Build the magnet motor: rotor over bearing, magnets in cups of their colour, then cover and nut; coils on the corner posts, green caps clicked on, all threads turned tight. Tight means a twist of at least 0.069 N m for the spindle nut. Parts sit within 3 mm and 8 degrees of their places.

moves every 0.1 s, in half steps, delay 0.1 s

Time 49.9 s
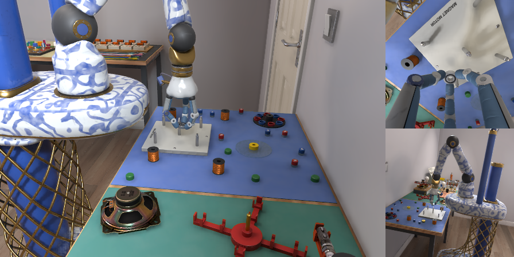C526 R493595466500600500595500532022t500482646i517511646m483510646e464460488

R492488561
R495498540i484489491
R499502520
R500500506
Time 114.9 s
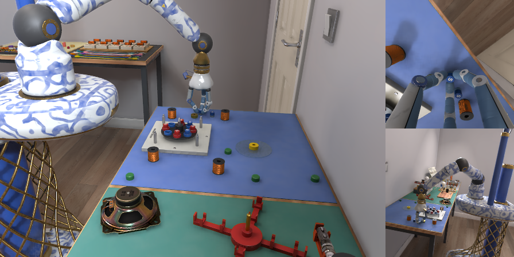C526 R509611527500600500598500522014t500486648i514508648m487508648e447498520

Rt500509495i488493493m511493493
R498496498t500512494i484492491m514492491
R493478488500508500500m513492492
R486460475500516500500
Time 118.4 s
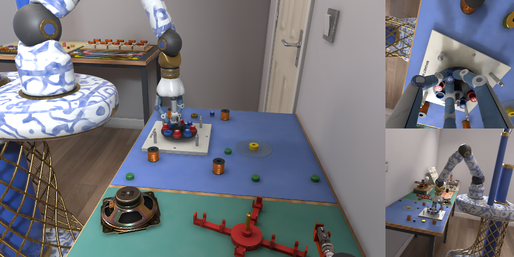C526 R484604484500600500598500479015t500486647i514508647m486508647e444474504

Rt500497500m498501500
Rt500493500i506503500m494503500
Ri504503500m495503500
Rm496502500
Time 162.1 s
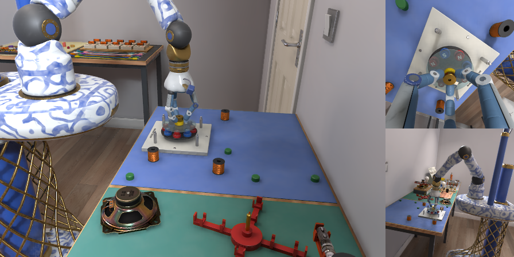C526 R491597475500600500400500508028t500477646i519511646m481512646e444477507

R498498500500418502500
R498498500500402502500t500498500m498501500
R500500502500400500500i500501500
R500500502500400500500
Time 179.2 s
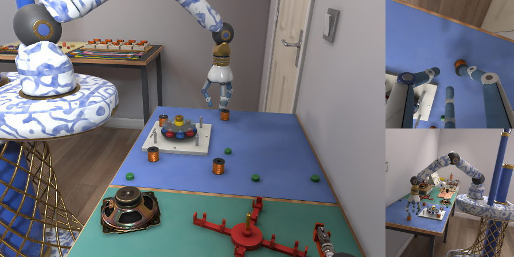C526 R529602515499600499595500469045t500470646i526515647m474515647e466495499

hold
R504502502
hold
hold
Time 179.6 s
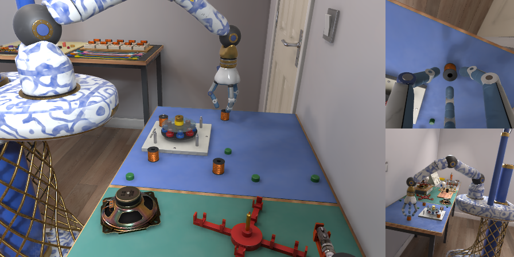C526 R532603516500600499596500473045t500470646i526515647m474515647e467497498

R500518498t500503501i496498500m504497500
R502534496t500504501m505497500
R502530496t500504500i496498500
R500516498t500506500i496498500m505497500
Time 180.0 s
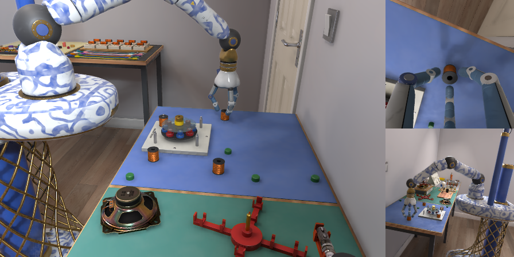C526 R533608516500600499596500473038t500473647i523513647m477513647e468500498

Rt500506500i496498500m505497500
Ri496498500m505497500
Rt500501500i496498500m505497500
Rt500504498i496498498m505497497
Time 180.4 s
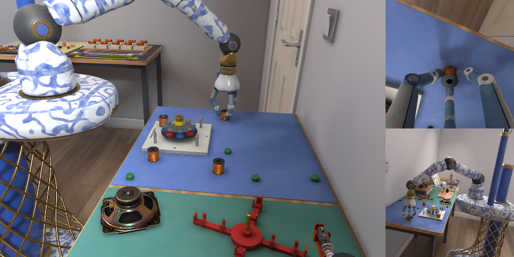C526 R533609516500600500596500473030t500477647i520512647m481511647e468501498

Rt500511495i488493494m513493493
R498498498t500517492i481489489m519489488
R487484487t500515493i483490491m518490490
R476470473t500512495i487492493m514492493
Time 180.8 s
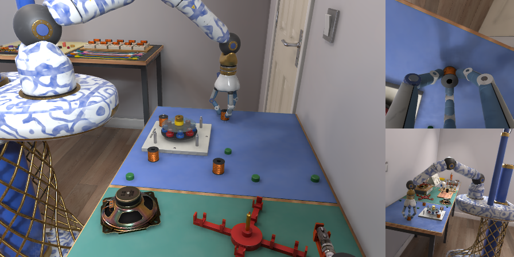C526 R532609515500600500596500473027t500479646i519511646m482510646e468498498

R461460456t500512495i486491493m515491492
R448456443
R444454437t500514494i484490491m517490491
R444456437t500516493i482489490m519489489e464432476
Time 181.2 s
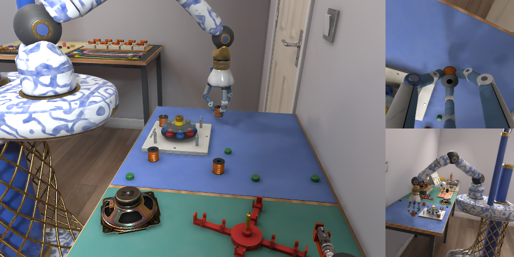C526 R523600505501600500596499473027t500478646i519511646m482510646e462483493

R446462441i481488490m520489489
R451470447
R461484456
R474496470
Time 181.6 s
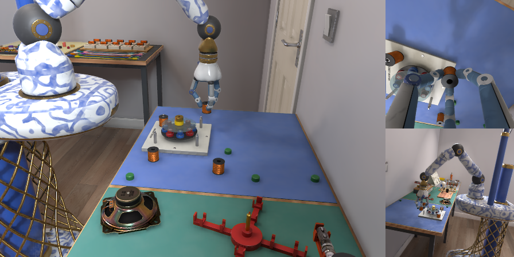C526 R511593492501600500596499473026t500479646i519511646m482510646e455471487

R487502485
hold
hold
hold
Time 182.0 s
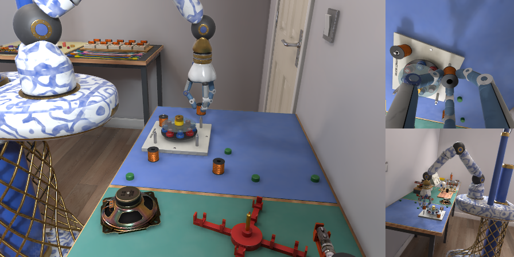C526 R509593490500600500596500473026t500479646i519511646m482510646e455471486

R500502498
R500508496
R500512496
R500514498
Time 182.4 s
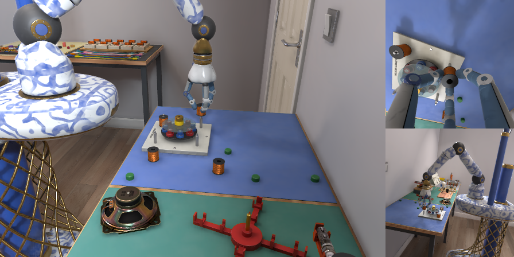C526 R509595489500600500596500473026t500479646i519511646m482510646e456472486

R500516500
R500518500
R500526500
R500534500
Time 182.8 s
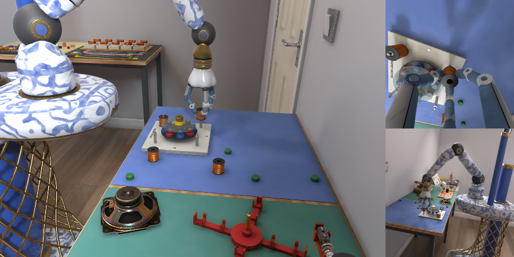C526 R509599489500600500596500473026t500479646i519511646m482510646e459475487

R500532500
R498526500
R498516500
R500508498
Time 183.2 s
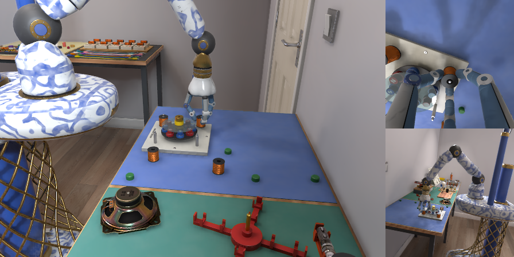C526 R509606489500600500596500473026t500479646i519511646m482510646e462478487

hold
R500500500
hold
hold
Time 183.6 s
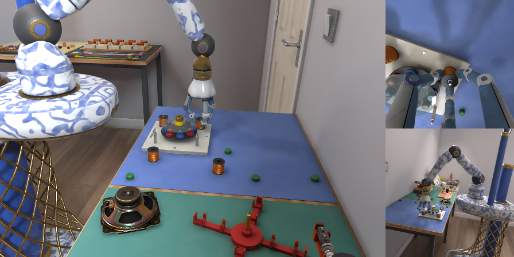C526 R509606489500600500596500473027t500478646i519511646m482510646e462478487

Rt500508497i490494495m510494495
Rt500501500i499500500m501500500
Rt500499500i501500500m499500500
Rt500498500i501500500m499501500
Rt500498500i502500500m499501500
Rt500497500i502501500m498501500
Rt500493500i506504500m493504500
Rt500494500i505503500m494503500
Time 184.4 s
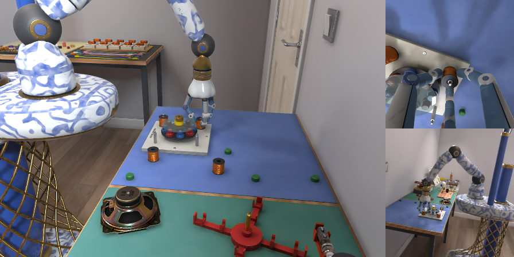C526 R509606489500600500596500473035t500474647i522513646m478512647e462479487

Rt500496500
Rm498501500
R500488498
R500466496
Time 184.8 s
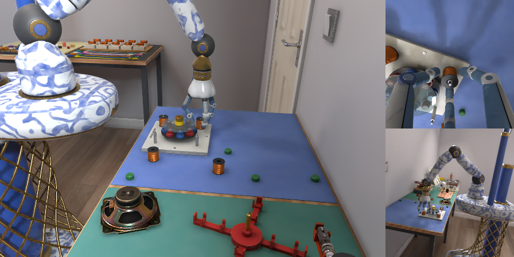C526 R509605489500600500596500473044t500470647i526515647m474515647e461478487

R503450478
R509446451
R515458427
R517478415
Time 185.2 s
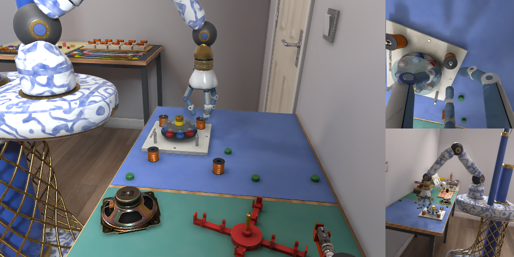C526 R511595479500600500596500473044t500470647i526515647m474515647e458471481

R516498409
R516508407
R516514407
R516518409e525518456
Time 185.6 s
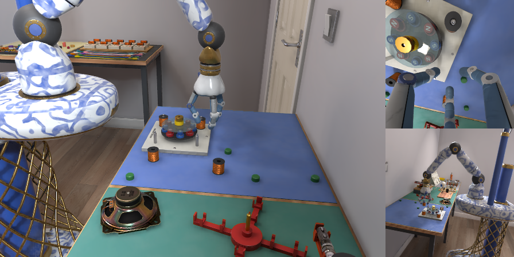C526 R515596458500600500596500473044t500470647i526515647m474515647e463472469

R516518411e525522456
R516518409e525522450
R514518411e523522450
R515516419
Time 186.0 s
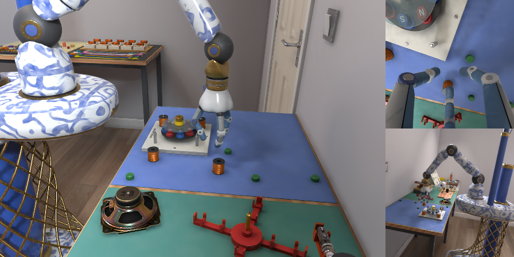C526 R518600438500600500596501473044t500470647i526515647m474515647e469477458

R512516435
R509514451
R506508470
R501504488
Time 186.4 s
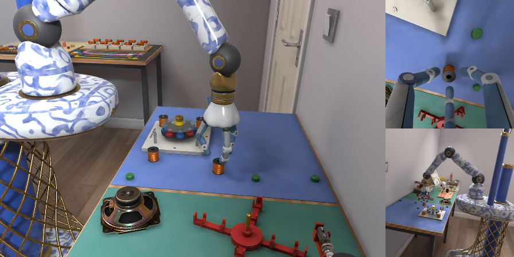C526 R520603427500600500596500473045t500470647i526515647m474515647e472481451

hold
hold
hold
R498518500t500505500i496498500m505498500
R498536498
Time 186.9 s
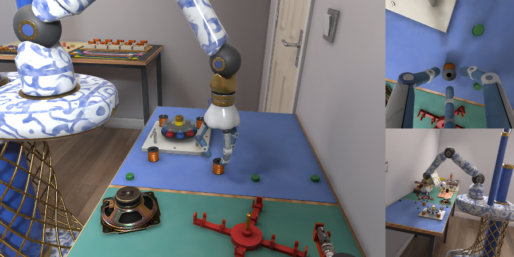C526 R520604427500600500596500473044t500470647i526515647m474515647e472482451

R500530498t500505500i496498500m505497500
R500514498t500505500i496497500m505497500
R498504500t500505500i496497500m505497500
Rt500505500i496497500m505497500
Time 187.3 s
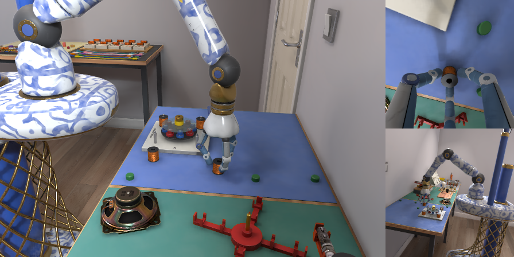C526 R520609426500600500596500473032t500476647i521512647m480512647e474485450

Rt500500499i498499500m501500500
Rt500506498i492496497m508495496
Rt500512494i485491492m516491491
R500498502m515491492
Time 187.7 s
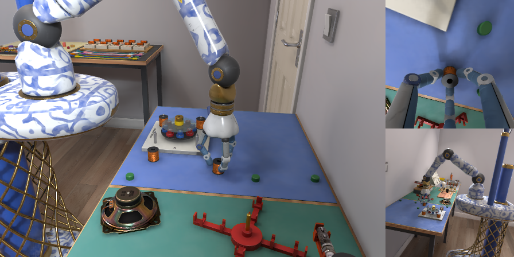C526 R520609426500600500596500473029t500478647i520511647m481511647e474485450

R493484514500494500500
R486468531500488500500
R477454552500486500500t500511496
R470448566500486500500t500512495m515491492
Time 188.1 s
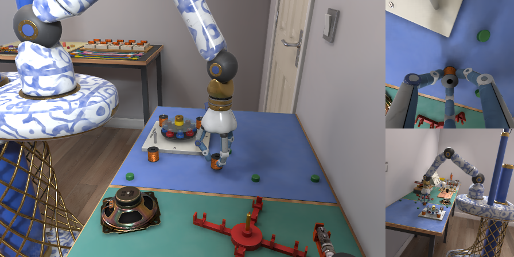C526 R518604431500600500598500479027t500479646i519511646m482510646e470478454

R466448572500486500500t500513495i484490492m517490491
R465450574500486502500t500515493i482489490m519489489
R466458570500486502500t500516493m520489489
R470472564500488502500
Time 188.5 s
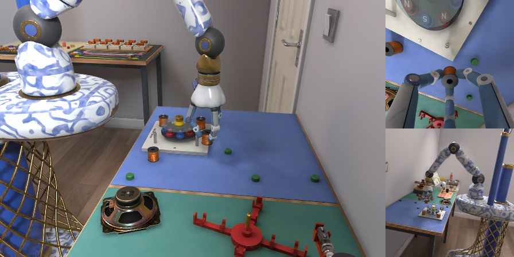C526 R510594447500600500599500489027t500479646i519511646m482510646e460468463

R477494548500488502500
R488510531502488500500
R495510514502492500500
hold
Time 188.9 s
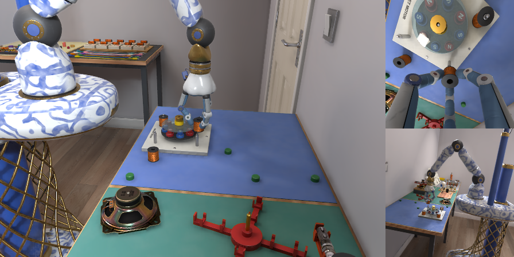C526 R506593457500600500600500498026t500479646i519511646m482510646e458466466

hold
hold
R498504498t500515493i481488489
R494510498
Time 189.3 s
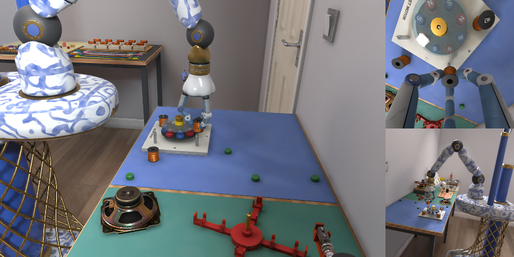C526 R506593457500600500600500499026t500479646i519511646m482510646e458466465

R496514498
R498514498
R500514500
R500518500
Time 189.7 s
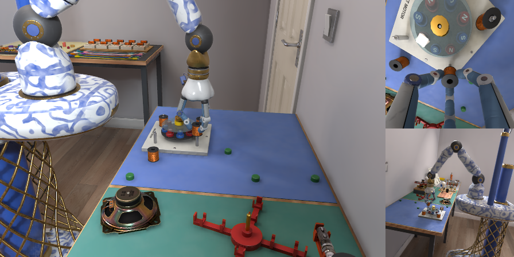C526 R505597456500600500600500499026t500479646i519511646m482510646e460468465

R500526500
R500534500
R498532500
R500524500
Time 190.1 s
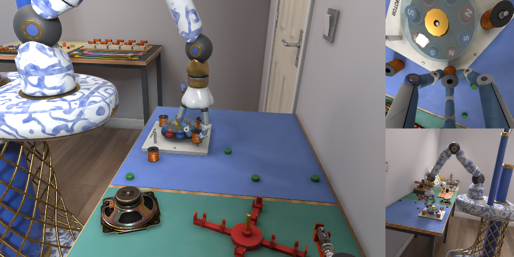C526 R505604456500600500600500499026t500479646i519511646m482510646e464472465

R498516500
R500510500
hold
hold
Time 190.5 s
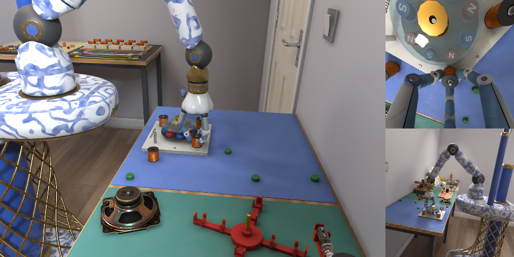C526 R505606457500600500600500499028t500479646i519511646m481511646e466474464

Rt500511495i486491492m515491492
Rt500504499i495497498m505497498
Rt500499500i501500500m499500500
Rt500499500i501501500m499501500
Rt500498500i501501500m499501500
Rt500498500i502501500m498501500
Rt500494500i505502500m495503500
Rt500494500i506503500m494503500
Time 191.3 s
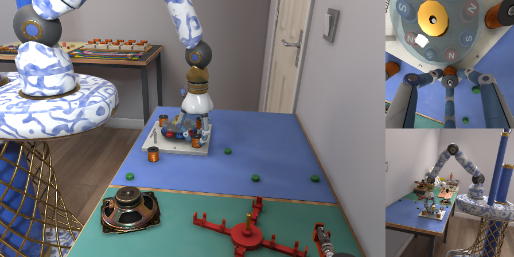C526 R505606457500600500600500499033t500476646i521513646m479512646e466474464

Rt500495500i504502500
hold
R498496498
R498474498500502500500t500499500
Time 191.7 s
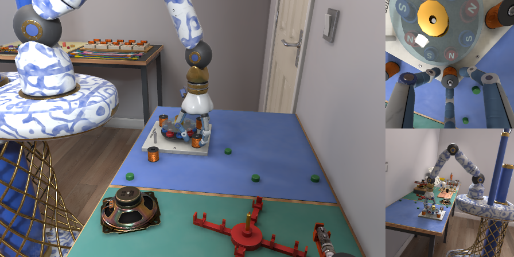C526 R505606457500600500600500499044t500470646i526515646m474515647e466474464

R492452495500504500500
R465446482500504500500
R436456470500504500500
R417484459498504502500
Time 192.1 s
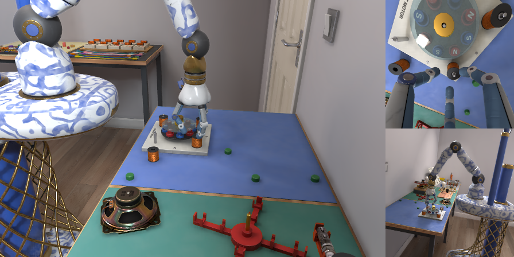C526 R500597454501600500600499496044t500470646i526515646m474515647e457464462

R411514457498504502500
R417528459500504502500
R426528463500504500500
R442524474500506500500
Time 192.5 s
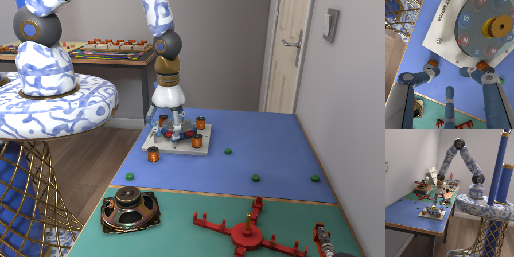C526 R481600445500600500600500493044t500470646i526515646m474515647e454462453

R461520482
R481512491500502502500
R494504496
hold
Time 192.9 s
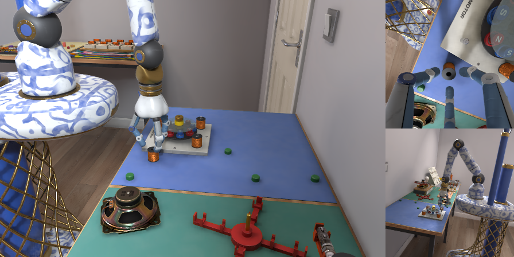C526 R474604441500600500600500490044t500470646i526515646m474515647e455463449

hold
R498520500t500505500i496498500m504498500
R498536500
R500530500i496498500m504498500
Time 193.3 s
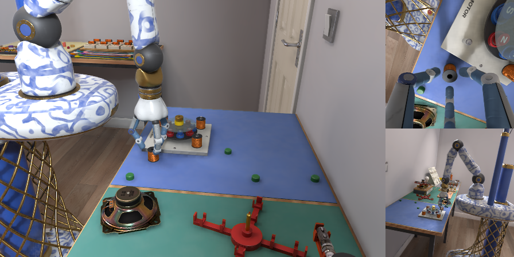C526 R474608441500600500600500490039t500473646i524514646m476514647e458466447

R500514500t500505500i496498500m504498500
R500504500t500505500i496498500m504498500
Ri496498500m504498500
Rt500499500i499499500m504497500
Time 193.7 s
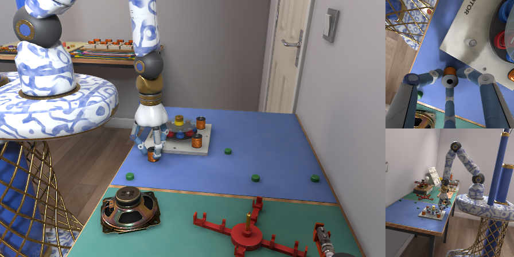C526 R474610441500600500600500490031t500477647i520512647m480512647e460468446

Rt500503498i496498498m504498498
Rt500510496i489493494m511493494
R500498502500498500500t500516494i482490491m517490491
R499484508500488500500t500512495i486492493m514492493
R499466516500474500500t500511496i487492494
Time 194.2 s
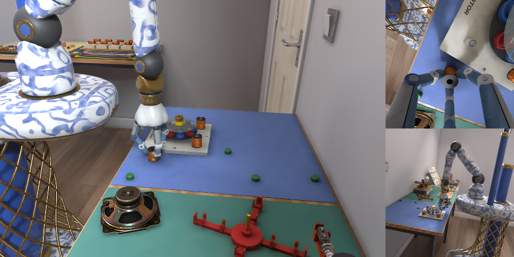C526 R474608442500600500600500494027t500479646i518512646m481510646e459467447

R498450530500468500500
R499440542500468500500t500511495i487491493m515492493
R499438546500468500500t500513494i485490492m517491491
R499444546500470500500t500515493i483489491m519490490e443464546
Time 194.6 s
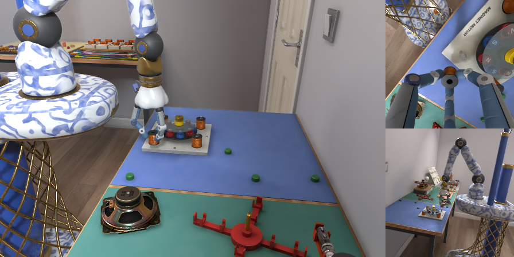C526 R473596450500600500598500519027t500479646i519511646m481511646e447457456

R499460548500470500500i482488490
R499478548500468500500t500515493
R500502530500468502500
R499520512500470502500
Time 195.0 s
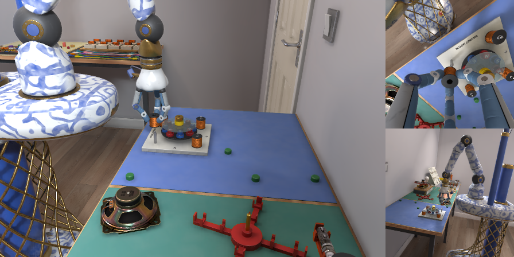C526 R473591459500600500591500542027t500479646i518511646m481511646e442454462

R500518502502482500500
hold
hold
hold
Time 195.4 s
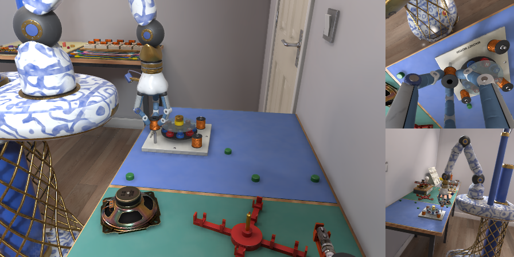C526 R473594460500600500587500549027t500479646i518511646m481511646e444455461

R500504502
R498508502
R498512502
R498514500
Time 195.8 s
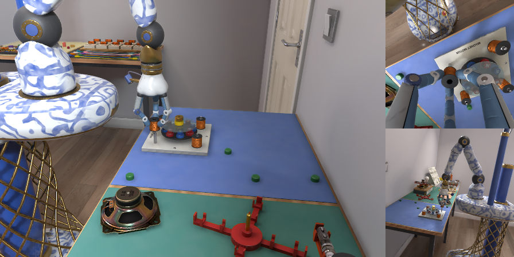C526 R473595460500600500587500549027t500479646i518511646m481511646e446457461

R500516500
R500518500
R500526500
R498534500
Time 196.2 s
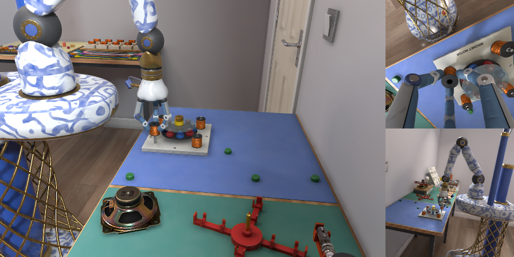C526 R473600460500600500587500549027t500479646i518511646m481511646e451460461

R500532500
R500524500
R498516498
R498508500
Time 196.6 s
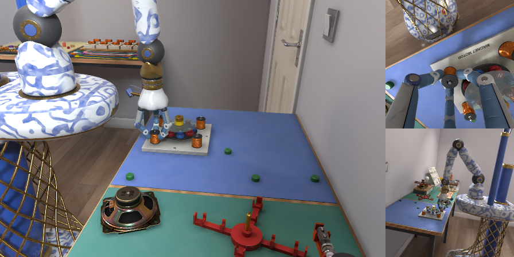C526 R473606460500600500587500549027t500479646i518511646m481511646e457464460

R498504500
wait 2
R500500500
Ri483487490m520490489
hold
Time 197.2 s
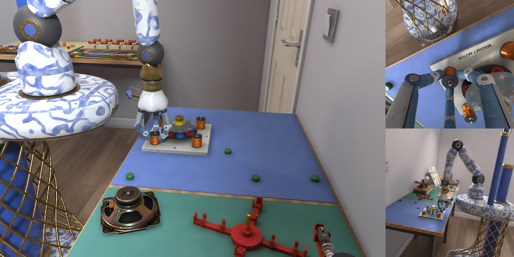C526 R473607460500600500587500549027t500480646i518511646m481511646e457465460

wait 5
Rt500510496i487491494m514492494
Rt500503499i496497499m504498499
Rt500499500i501500500m499500500
Rt500499500i501500500m499501500
Rt500498499i501501499m499501499
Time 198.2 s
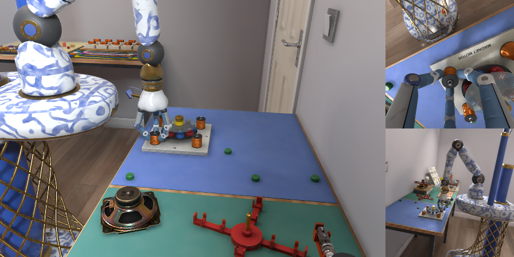C526 R473607460500600500587500549031t500477646i521512646m480512646e457465460

Rt500498500i502501500m499501500
Rt500496500i503502500m497502500
Rt500497500
Rm498501500
Rt500498500m499500500
